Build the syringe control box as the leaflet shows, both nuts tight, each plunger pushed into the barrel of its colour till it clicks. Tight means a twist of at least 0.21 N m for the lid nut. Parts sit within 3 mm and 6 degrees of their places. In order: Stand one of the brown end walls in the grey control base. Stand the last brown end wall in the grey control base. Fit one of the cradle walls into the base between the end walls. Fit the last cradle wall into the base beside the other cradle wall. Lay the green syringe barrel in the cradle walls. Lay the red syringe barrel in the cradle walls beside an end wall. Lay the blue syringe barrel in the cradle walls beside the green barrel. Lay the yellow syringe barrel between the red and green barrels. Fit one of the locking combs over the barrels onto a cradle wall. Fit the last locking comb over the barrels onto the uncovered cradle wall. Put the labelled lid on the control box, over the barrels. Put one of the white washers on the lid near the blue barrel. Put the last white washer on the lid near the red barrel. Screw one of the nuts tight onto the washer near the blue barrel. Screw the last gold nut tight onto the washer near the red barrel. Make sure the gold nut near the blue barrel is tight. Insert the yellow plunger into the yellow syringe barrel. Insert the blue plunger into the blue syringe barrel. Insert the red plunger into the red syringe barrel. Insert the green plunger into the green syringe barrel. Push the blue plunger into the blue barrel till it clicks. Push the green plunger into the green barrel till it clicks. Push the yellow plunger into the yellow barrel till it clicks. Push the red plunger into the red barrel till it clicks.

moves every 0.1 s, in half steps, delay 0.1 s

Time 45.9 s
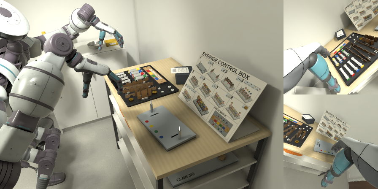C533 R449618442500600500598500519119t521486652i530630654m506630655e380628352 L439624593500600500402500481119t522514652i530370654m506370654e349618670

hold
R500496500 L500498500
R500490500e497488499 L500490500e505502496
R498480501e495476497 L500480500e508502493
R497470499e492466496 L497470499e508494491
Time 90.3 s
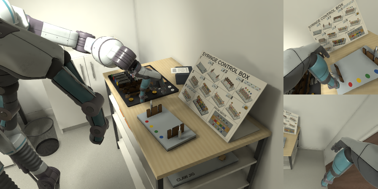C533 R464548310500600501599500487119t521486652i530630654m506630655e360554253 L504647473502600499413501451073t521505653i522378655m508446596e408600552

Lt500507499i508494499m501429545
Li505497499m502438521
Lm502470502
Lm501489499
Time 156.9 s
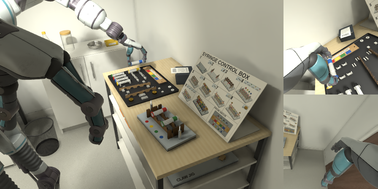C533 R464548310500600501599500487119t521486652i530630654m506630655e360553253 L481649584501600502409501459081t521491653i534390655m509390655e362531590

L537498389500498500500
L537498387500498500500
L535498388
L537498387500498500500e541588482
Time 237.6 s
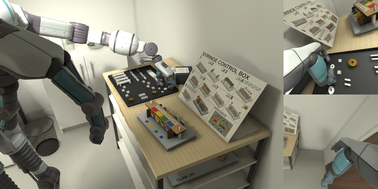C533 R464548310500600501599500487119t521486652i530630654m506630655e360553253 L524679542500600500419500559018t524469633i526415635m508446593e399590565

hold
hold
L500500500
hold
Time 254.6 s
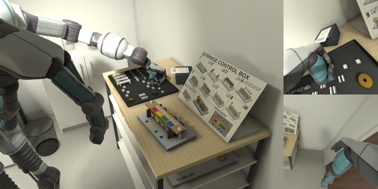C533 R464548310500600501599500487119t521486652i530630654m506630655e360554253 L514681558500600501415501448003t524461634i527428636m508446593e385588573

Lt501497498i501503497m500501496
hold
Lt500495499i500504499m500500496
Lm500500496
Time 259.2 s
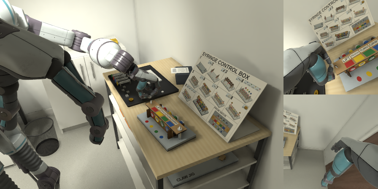C533 R464548310500600500599500487119t521486652i530630654m506630655e360553253 L499655483500600501413500451004t524461634i527428636m509445581e400600558

L507514489
L503510495
L501506497499498498500
L500504500499486498500
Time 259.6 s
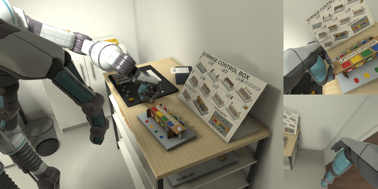C533 R464548310500600500599500487119t521486652i530630654m506630655e360553253 L500658481500600502413501450004t524461634i527429636m509445581e402603555

L498504501500474500500
L499504498500468500500
L499504498500472500500
L500502500502494499500
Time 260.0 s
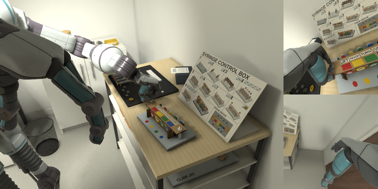C533 R464548310500600500599500487119t521486652i530630654m506630655e360553253 L500659481500600501424501435004t524461634i527429636m509445581e403607551

L500502500502518499500
L501500502500530500500e491472530
L500502500500532500500
L501500502500520500500
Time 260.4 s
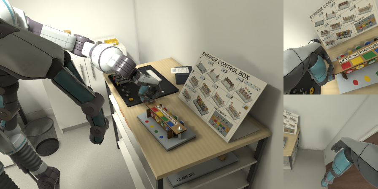C533 R464548310500600501599500487119t521486652i530630654m506630655e360554253 L500659481500600502417501445004t524461634i527429636m509445581e402605552

L500502500
L502500499498502501500
hold
hold
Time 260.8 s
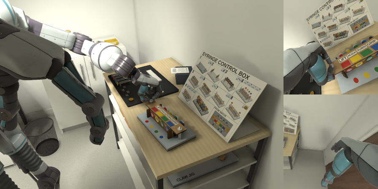C533 R464549310500600501599500487119t521486652i530630654m506630655e360554253 L501659481500600502413501450004t524461634i527429636m509445581e401603555

hold
L498506501
L500512500
L500514500
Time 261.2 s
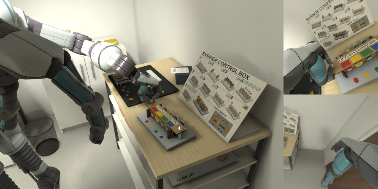C533 R464548310500600500599500487119t521486652i530630654m506630655e360553253 L500660481500600501413501450004t524461634i527429635m509445581e401603555

L500512500
L500512500
L500510500
hold
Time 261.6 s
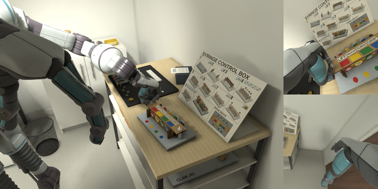C533 R464548310500600501599500487119t521486652i530630654m506630655e360554253 L500663481500600501413501450004t524461634i527429636m509445581e401604554

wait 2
Lt500498499i500502499
Lt499500500i500501500
Lt500501500i500499500
hold
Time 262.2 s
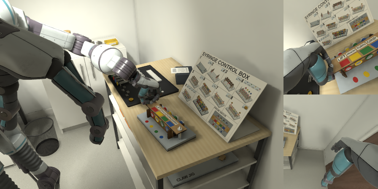C533 R464548310500600501599500487119t521486652i530630654m506630655e360554253 L500663481500600501413501450004t523461634i527429636m509445581e401605554

Lt501502500i500498500
Lt500504500i499493500m500501505
Li499492500m500500507
Lt500502500m500500508
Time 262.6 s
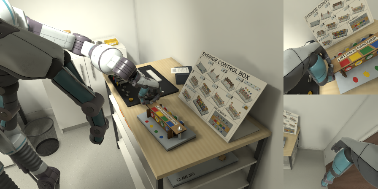C533 R464548310500600501599500487119t521486652i530630654m506630655e360554253 L500663481500600501413501450009t524464634i526424636m509446584e401605554

Lt500499500m500500507
hold
Lm500500503
hold
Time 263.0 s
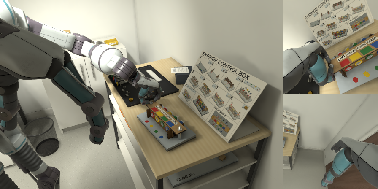C533 R464548310500600501599500487119t521486652i530630654m506630655e360554253 L500663481500600501413501450011t524464634i526420636m509446592e401605554

hold
L500492500
L500480500
L500468500
L498462501
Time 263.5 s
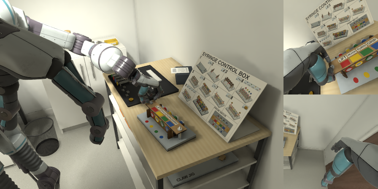C533 R464548310500600501599500487119t521486652i530630654m506630655e360554253 L501660481500600501413501450011t524464634i526420636m509446593e401604555

L498454501
L500446500
L502452499e512480504
L500468500
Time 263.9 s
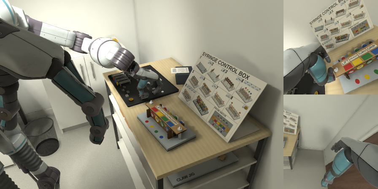C533 R464548310500600501599500487119t521486652i530630654m506630655e360554253 L501650481501600501413501450011t524464634i526420636m509446593e402601556

L498484501
L500494500
hold
hold
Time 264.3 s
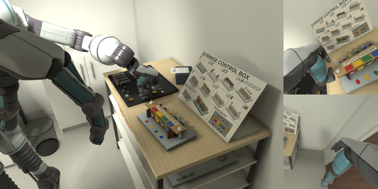C533 R464548310500600501599500487119t521486652i530630654m506630655e360553253 L500647481500600501413501450011t524464634i526420636m509446593e403599556

hold
Lt501503504i499495506m500500505
Lt501517515i500480517m499493527
Lt500534520i502463519m498465553
Lt500538514i505459510m499435553
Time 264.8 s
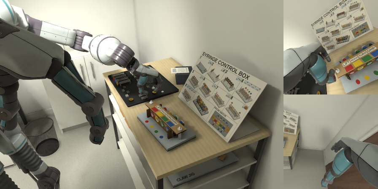C533 R464548310500600501599500487119t521486652i530630654m506630655e360553253 L500647481500600501413501450029t525474644i525406649m509444611e403599556

Lt499529504i506476501m498438532
Lt497517499i506490498m504458509
Lt497509498i504497499m503481500
Lt498505498
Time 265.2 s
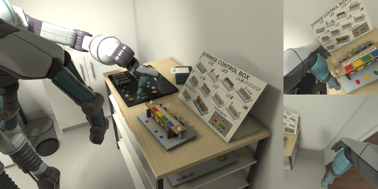C533 R464548310500600501599500487119t521486652i530630654m506630655e360553253 L500647481500600501413501450114t522511653i532376656m507376655e403599556

Lt500502499
Lt500496501i501499499m500502500
L494502506500496500500t500492501i501503499m500506500
L485504513500490500500t500489501i500506499m500509500
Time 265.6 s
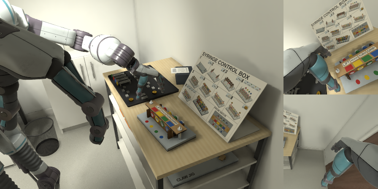C533 R464548310500600501599500487119t521486652i530630654m506630655e360553253 L500647481500600501413501450117t522511652i533376656m509372654e403599556

L476506525500482500500t500489500i500508499m500511500
L467508534500476500500t500489500i500508499m500511500
L457510542500470500500t500489500i500509500m500511500
L452510545500466500500t500489500i500510500m500511500
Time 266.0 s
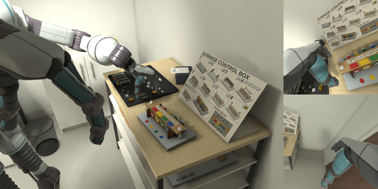C533 R464548310500600501599500487119t521486652i530630654m506630655e360553253 L495648487501600501421501438091t522497653i533386654m509385654e400600558

L449514550501464502500t500489500i500511500m500511500e473498519
L447514551501464502500t500489500i500511500m500511500e473496519
L447512551501464502500t500489500i500511500m500511500e470498518
L447512551503462501500t500491500i500511500m500511500e470498518
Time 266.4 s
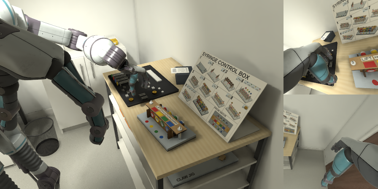C533 R464548310500600501599500487119t521486652i530630654m506630655e360554253 L484651497501600500440501420064t522483653i533399654m509399654e394599563

L447512551503462501500t500491500i500511500m500511500
L447514551501464502500t500492500i500505500m500505500
L451518550501466502500t500498500i500505500m500505500
L456522544501468502500t500498500i500503500m500504500
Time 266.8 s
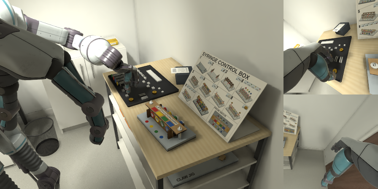C533 R464548310500600501599500487119t521486652i530630654m506630655e360553253 L473653508501600501463501407042t521473653i533410654m509410654e387599567

L470532529501478502500t500501500i500501500m500501500
L482540516501488502500t500495499i500502499m500502499
L494534506t500498500i500501500m500501500
L498522501502498499500t500498500m500502500
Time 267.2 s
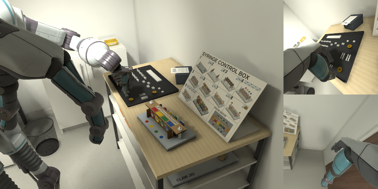C533 R464548310500600501599500487119t521486652i530630654m506630655e360553253 L467660514500600501476501403037t522471653i533413654m509413654e381600568

L500512500t500493499i500504500m500504499
L500508500t500501500i500499500m500500501
Lt500501500i500499500m500499500
Lm500498501
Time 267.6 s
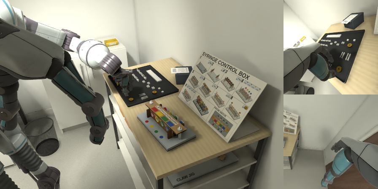C533 R464548310500600501599500487119t521486652i530630654m506630655e360553253 L467663514500600502477502403033t522468652i533415654m509415654e381601568

hold
hold
L506510498
L512522498499500503500
L518536496e512514486
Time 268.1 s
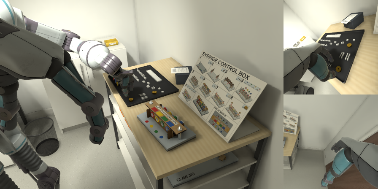C533 R464548310500600500599500487119t521486652i530630654m506630655e360553253 L468664513500600501476501403036t521470653i533413654m509413655e381602567

L518544498
L512544498
L504538499500500500500
L500528500
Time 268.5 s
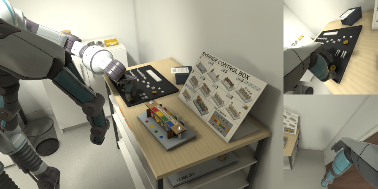C533 R464549310500600500599500487119t521486652i530630654m506630655e360553253 L471673513499600501477501403036t521470653i533413654m509413655e382605564

L500518500
L500510500
hold
hold
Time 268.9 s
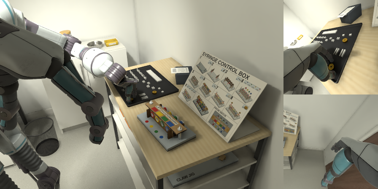C533 R464548310500600501599500487119t521486652i530630654m506630655e360553253 L471676513499600501477501403036t521470653i533413654m509413655e382607563

hold
Lt500499501i500501501m500502500
Lt500496501i500504501m500506500
Li500505500
Lt500494500i500507500m500506500
Lt500494500i500507500m500506500
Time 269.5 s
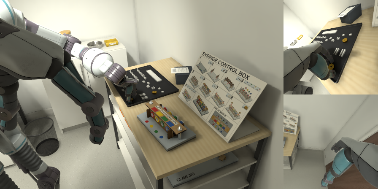C533 R464548310500600501599500487119t521486652i530630654m506630655e360553253 L471676513499600501477501403028t522467654i533418655m509419655e382607563

Lt500494500i500506500m500506500
Lt500499500i500507500m500506500
Lt500496499i500504499m500502499
Lt501490497i499506498m500503498
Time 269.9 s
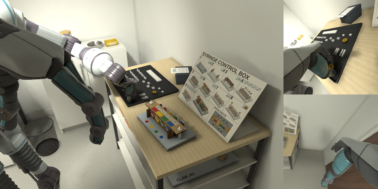C533 R464548310500600501599500487119t521486652i530630654m506630655e360553253 L471676513499600501477501403020t521464654i534423656m509424655e382607563

Lt501483495i499507497m499505497
Lt501482495i499508497m499506497
Li498509497m499507497
hold
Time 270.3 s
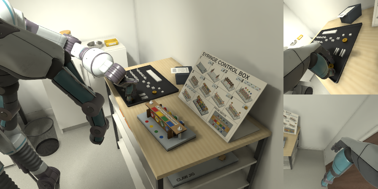C533 R464548310500600501599500487119t521486652i530630654m506630655e360553253 L471676513499600501477501403016t522461653i534424655m508424654e382607563

hold
L500492500
L500484500
L502480499
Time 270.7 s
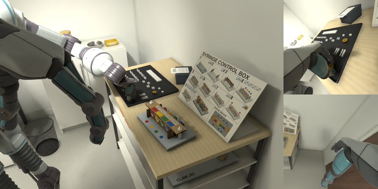C533 R464548310500600501599500487119t521486652i530630654m506630655e360553253 L471675513499600501477501403016t522461653i534424655m508425654e382607563

L500478500
L500466500
L500450500e509480510
L503426497e514472512
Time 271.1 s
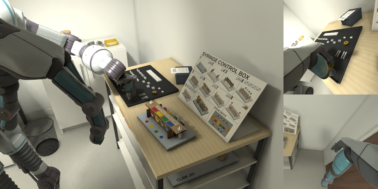C533 R464548310500600501599500487119t521486652i530630654m506630655e360553253 L471669513499600501477501403016t522461653i534424655m508425654e382605564

L509410489500504500500e522472510
L526418464500516500500
L543440438501528502500
L557464418501536502500
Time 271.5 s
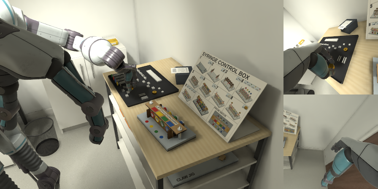C533 R464549310500600500599500487119t521486652i530630654m506630655e360554253 L474653508500600501469501405016t522461653i534424655m508425654e387601565

L563482410501538502500
L564494407498540501500
L564494407497540499500e556510454
L564492407499540498500e555504455
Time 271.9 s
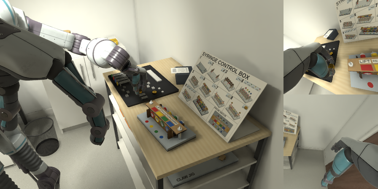C533 R464549310500600500599500487119t521486652i530630654m506630655e360554253 L487649489498600502444500417016t522461653i534424655m508425654e399604556

L564492407499540498500e554504453
L564492407497540499500e550504452
L562496408497540499500e547504451
L564494407497540499500e547500451
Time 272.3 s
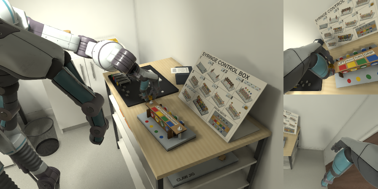C533 R464549310500600500599500487119t521486652i530630654m506630655e360554253 L501647470498600502423500436016t522461653i534424655m508425654e411605545

L564494407497540499500e546498449
L564494407497540499500e546496449
L564494407497540499500e544494448
L563494410497540499500e542492448
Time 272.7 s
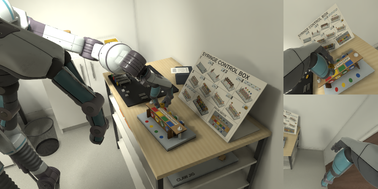C533 R464548310500600500599500487119t521486652i530630654m506630655e360553253 L514645450498600502408499461016t522461653i534424655m508425654e422605534

L559496415497538497500t499485495i499509497m501507497e538492450
L547506432497530497500e529496459
L534518451497522499500
L519524475497512499500
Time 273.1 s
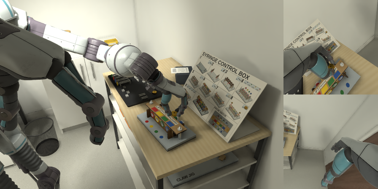C533 R464549310500600500599500487119t521486652i530630654m506630655e360553253 L525646434498600502401499485016t521461653i534425655m509424654e430603522

L508520491
L500518500
hold
L500504500
